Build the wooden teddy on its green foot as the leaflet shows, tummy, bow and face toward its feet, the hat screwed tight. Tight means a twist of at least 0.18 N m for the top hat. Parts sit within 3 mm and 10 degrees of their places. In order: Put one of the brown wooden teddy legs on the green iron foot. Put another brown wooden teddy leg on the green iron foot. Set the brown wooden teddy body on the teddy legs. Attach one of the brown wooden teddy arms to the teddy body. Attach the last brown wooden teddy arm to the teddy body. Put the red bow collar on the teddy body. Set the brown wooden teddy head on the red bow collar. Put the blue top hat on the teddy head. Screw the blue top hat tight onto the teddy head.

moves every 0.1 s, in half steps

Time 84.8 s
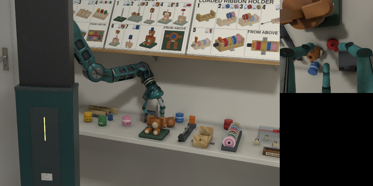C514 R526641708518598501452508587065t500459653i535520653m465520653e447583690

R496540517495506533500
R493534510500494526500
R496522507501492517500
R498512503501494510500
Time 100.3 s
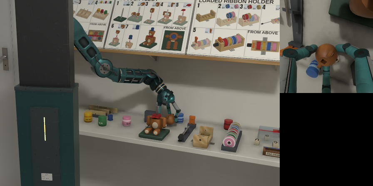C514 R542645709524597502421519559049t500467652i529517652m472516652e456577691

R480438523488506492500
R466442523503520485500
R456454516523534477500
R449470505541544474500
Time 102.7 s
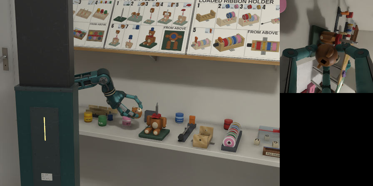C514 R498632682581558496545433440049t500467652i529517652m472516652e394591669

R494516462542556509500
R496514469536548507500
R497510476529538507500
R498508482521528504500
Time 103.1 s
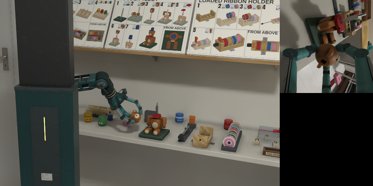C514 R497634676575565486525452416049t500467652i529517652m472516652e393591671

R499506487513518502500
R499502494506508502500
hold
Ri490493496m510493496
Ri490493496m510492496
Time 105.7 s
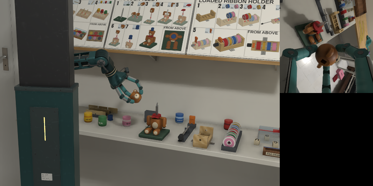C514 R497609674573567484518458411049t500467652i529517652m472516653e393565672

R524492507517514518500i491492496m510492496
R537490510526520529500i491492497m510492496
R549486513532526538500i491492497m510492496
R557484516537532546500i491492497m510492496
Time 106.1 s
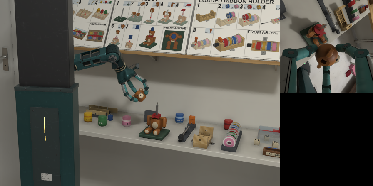C514 R504607676555582488511479403049t500467652i529517652m472516653e409567671

R559484515541536551500i491492497m510492496
R558484514541536554500i491492497m510492496
R555484515539534554500i491492497m510492496
R554488516534532551500i491492497m510491496
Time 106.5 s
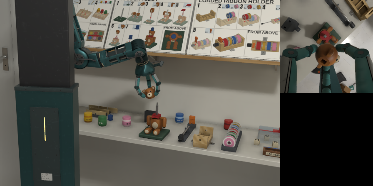C514 R516605680518598506487508401049t500467652i529517652m472516653e439562667

R548496515527528546500i491492496m509491496
R537508513521524538500i491492496m509491496
R525518509514518526500i491492497m509491496
R511526505508510513500i491492497m509491496
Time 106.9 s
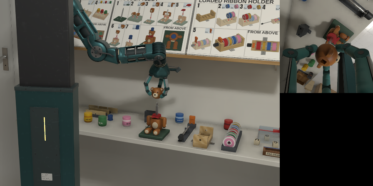C514 R524606683491597521466517407049t500467652i529517652m472516653e457553664

R502522501502504504500i491492497m509491496
R497512501i491492497m509491496
Ri491492497m509491496
R500500500i491492497m509491496
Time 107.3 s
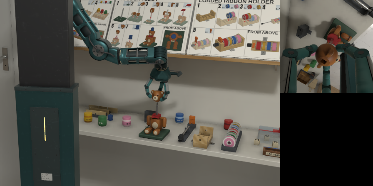C514 R524609684490597522464517408049t500467652i529517652m472516652e458552664

Ri491492497m509491496
Ri491492497m509491497
R500504500503500499500i491492497m509491497
R500510500t500510497i491492497m509491497
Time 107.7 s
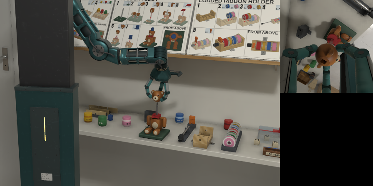C514 R524610684490597523464518408049t500467652i529517652m472516653e458552664

R500516500503500499500i491492497m509491496
R500520500i491492497m509491496
R500522500i491492497m509491496
R500522500i491492497m509491496
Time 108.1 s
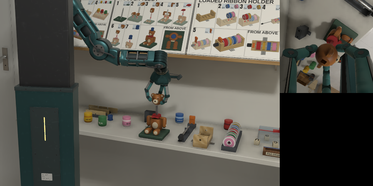C514 R524614684490597524464519409049t500467652i529517652m472516653e459552664

R498524499i491492497m509491496
R498526499i491492497m509491496
R500528500i491492497m509491496
R500528500i491492497m509491496
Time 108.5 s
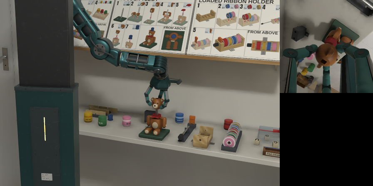C514 R524619684490597524464519409049t500467652i529517652m472516653e460551663

R502528501i491492497m509491496
R502526501500504500500i491492497m509491496
R500518500500510500500i491492497m509491496
R498514499500512500500i491492497m509491496
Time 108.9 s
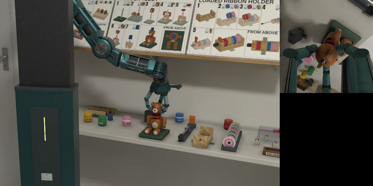C514 R524624684490597524462519409049t500467652i529517652m472516652e461550663

R498510499500512500500i491492497m509491496
R500506500500510500500t500509497i491492497m509491496
Ri491492497m509491497
Rt500510497i491492497m509491496
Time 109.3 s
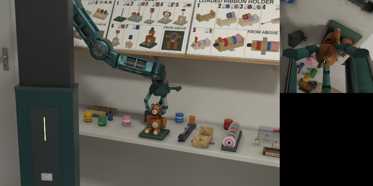C514 R524626684492596525455519413049t500467652i529517652m472516652e459552663

Ri491492497m509491496
Ri491492497m509491496
Rt500506498i495495498m506495498
Rt500501500i499499500m501499500
Rt500499500i501500500m499500500
Rt500498500i501501500m499501500
Rt500498500i502501500m498501500
Rt500498500i502501500m498501500
Rt500493500i506504500m493504500
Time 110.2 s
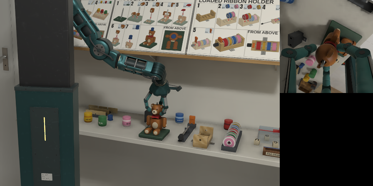C514 R524626684492597525455519413056t500464652i532518652m469518653e459552663

Ri505503500
hold
hold
R500492500
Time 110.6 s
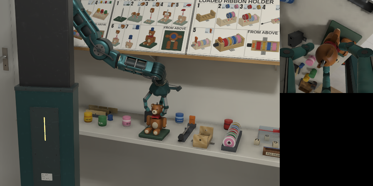C514 R524626684492597525455519413067t500458652i536521652m463521653e459552663

R500476500
R497458501
R498446499
R499442502
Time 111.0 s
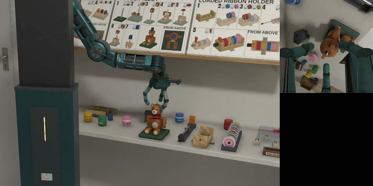C514 R524617684492597525455519413068t500458652i536521652m463521653e456554664

R496440507499500497500
R486448517499498490500
R471466533497498479500
R450488554498496467500
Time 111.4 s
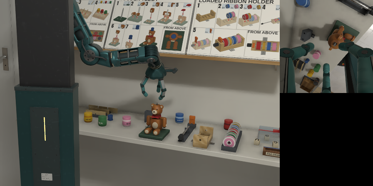C514 R520607689503597523459523412068t500458652i536521652m463521653e448558666

R426510576499494458500
R410528589499494454500
R406538592496490459500
R409544591494484470500
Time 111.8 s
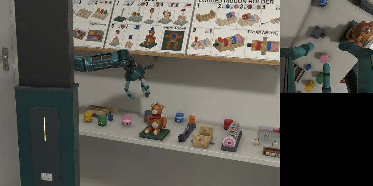C514 R504612705529593522471530409068t500458652i537521652m463521653e417566671

R413550589492480483500
R412556586491478496500
R415560583486474510500
R414564575483474522500
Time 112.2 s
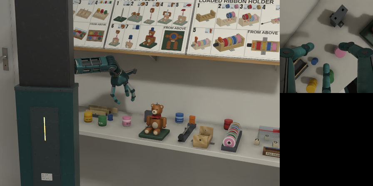C514 R483625726528594518490521403068t500458652i537521652m463521653e406566668

R418568566477478531500
R425570549476486532500
R439564527479494529500
R454554508485500523500
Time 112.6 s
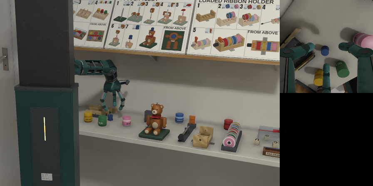C514 R468639734508600505495505400068t500458652i537521652m463521653e414567673

R472540496492502516500
R484526492497502508500
R493512496499502502500
hold
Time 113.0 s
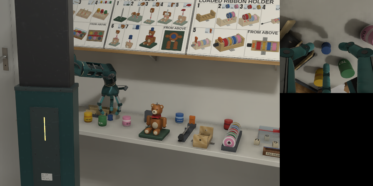C514 R464645733500600500494500400068t500458652i537521652m463521653e415567674

hold
hold
hold
R500508500t500504500i496498500m504497500
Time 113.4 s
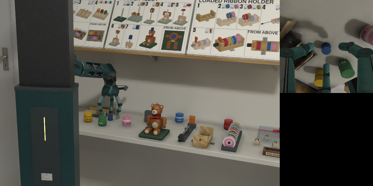C514 R464645733501600500494500400068t500458652i536521652m463521653e415567674

R498518499t500505500m505497500
R500524500t500505500i496498500
R500524500t500505500i496498500m505497500
R500520500t500505500i496498500m505497500
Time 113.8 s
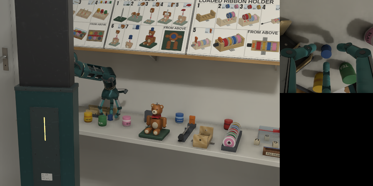C514 R464650733500600500494500400056t500464652i532518652m469518653e416566675

R500514500t500505500i496498500m505497500
R500508500t500505500i496498500m505497500
Rt500505500i496498500m505497500
Rt500505500i496498500m505497500
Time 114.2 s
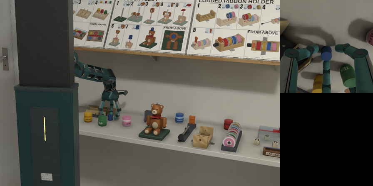C514 R464652733500600500494500400044t500471652i528516652m475515653e417566676

Rt500505500i496498500m505497500
Rt500505500i496498500m505497500
Rt500505500i496498500m505497500
Rt500505500i496498500m505497499
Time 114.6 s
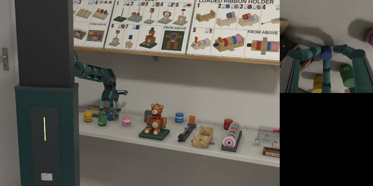C514 R464652733501600500494500400032t500477652i523513652m480511653e417566676

Rt500505500i496498500m505497499
Rt500505500i496498500m505497500
Rt500505500i496498500
Rt500505500i496498500m504498500
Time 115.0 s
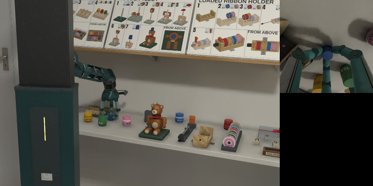C514 R464652733501600500494500400024t500481653i520512653m484509653e417566676

Rt500502499i497498499m503498498
R500500500t500505497i492496496m508496495
R500498500t500508495i488493494m512493493
R503482502500498500500i489494494m511494494
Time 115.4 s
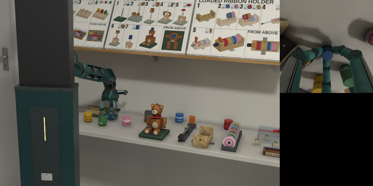C514 R464651733500600500494500400021t500482652i519511652m485509652e417566676

R509464504501496498500
R525442502506492494500
R545426496513488487500t500507497
R566418476519486479500
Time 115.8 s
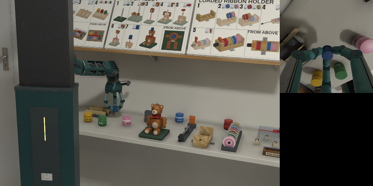C514 R472637733507599507501507400021t500482652i519511652m485509652e415567674

R580418455523486472500
R587424433521488471500
R589434420516490475500
R590442413508492484500
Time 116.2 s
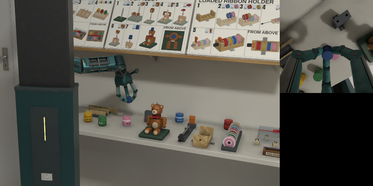C514 R490621718525594523512521403021t500482652i519511652m485509652e414567671

R591448409502492494500
R592452405494494513500
R591456402487494527500
R588460407478496533500
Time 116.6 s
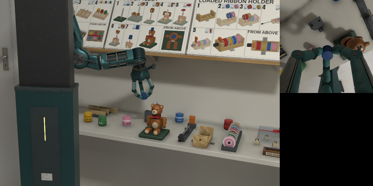C514 R509611698514597519515517403021t500482652i519511652m485509652e434563671

R581464417475498534500
R569476435476498522500
R554490454477498509500
R533508476484498502500
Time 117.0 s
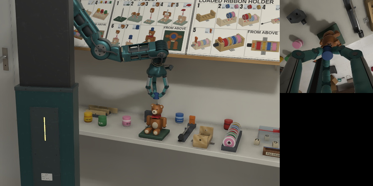C514 R523608684499600503515503401021t500482652i519511652m485508652e459552668

R516518494491498499500
R506516499494500498500
hold
hold
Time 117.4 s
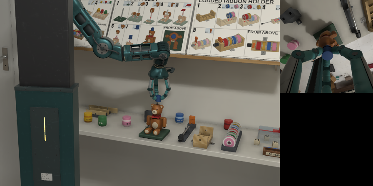C514 R524610684500600500515500401021t500482652i519511652m485508652e461551669

hold
R496500502501500498500
R493502503502500497500
R493504503
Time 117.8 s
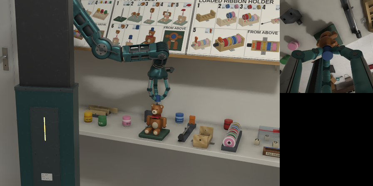C514 R523611684501600501515500401021t500482652i519511652m485508652e460552669

R497508501
R500510500
R500512500
R500512500
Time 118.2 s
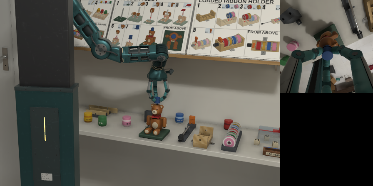C514 R523613684501600501515500401021t500482652i519511652m485508652e459552669

R500510500
R500508500
hold
hold
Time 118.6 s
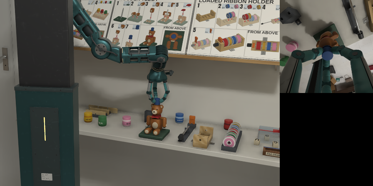C514 R523614684501600501515500401021t500482652i519511652m485509652e459552669

R501502503500522500500t500508497i488494495m512494494
R501502503500546500500t500509496i487493494m513493493
R501502503500570500500
R502502504498588499500m513493493
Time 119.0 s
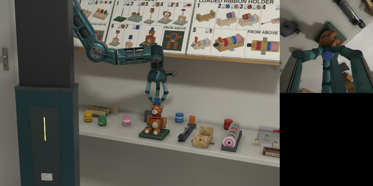C514 R523614684501600500485500401021t500483652i519511652m485508652e454555669

R503502502498598499500m513493493
R503502502501600498500m513493493
R503502502501592498500
R503502502501580498500
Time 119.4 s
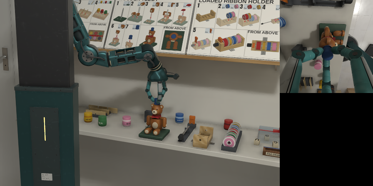C514 R524614685501600499420500440021t500483652i519511652m485508652e444560672

R503502502501562498500
R502502501500544500500
R502502501498524499500
hold
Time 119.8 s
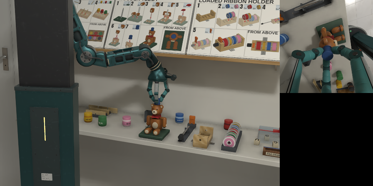C514 R524614685501600499407501464021t500483652i519511652m485508652e441561673

hold
Rt500506497i490495496m510495495
Rt500502499i496498499m504498499
Rt500499500i501500500m499500500
Rt500499500i501501500m499501500
Rt500498500i501501500m498501500
Rt500497500i502501500m498501500
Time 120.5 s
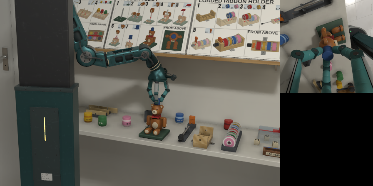C514 R524615685501600499407501464025t500481652i521512652m484509652e441561673

Rt500493500i505503500m494504500
R500498500t500491501i507504500m492505500
Ri505503500
Ri501501500
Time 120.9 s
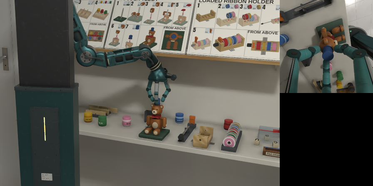C514 R524615685501600499407501464038t500474652i526515652m478513652e441561673

R500498500i498499500
R500482500t500499500i498499500
R498466499
R494456494503498495500
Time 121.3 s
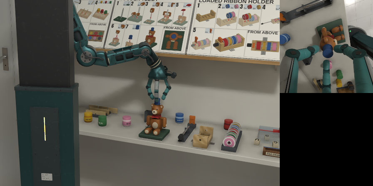C514 R524611685502600499407501464041t500471653i525515652m475514652e441561673

R489456488504494491500
R478464483492484487500
R470474480473474482500
R464488481457464481500
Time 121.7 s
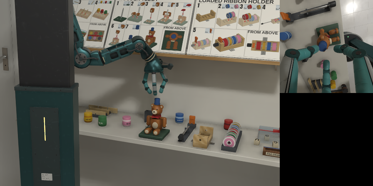C514 R521603682510599495410507456042t500471653i525515652m475514652e434564672

R462500482448458480500
R462508485445454478500
R461514486443452477500
R463520487443452477500
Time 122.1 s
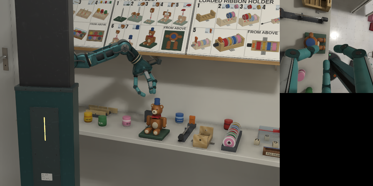C514 R514603677532588465430497429042t500471653i525515652m475514652e417566672

R464524486446452476500
R467528488448454478500
R472528489451458480500
R477524492459464482500
